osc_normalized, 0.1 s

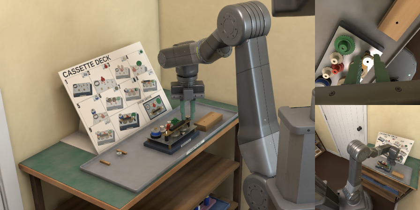R 492 163 880, 0 0 -100, -6 -100 0, 21. Base. Camera -882 353 1531, 91 -6 -40, -8 -100 -4

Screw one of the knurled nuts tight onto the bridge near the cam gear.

[0.000, 0.000, 0.000, 0.000, 0.000, 0.000, 0.84, 0.000, 0.000, 0.000]
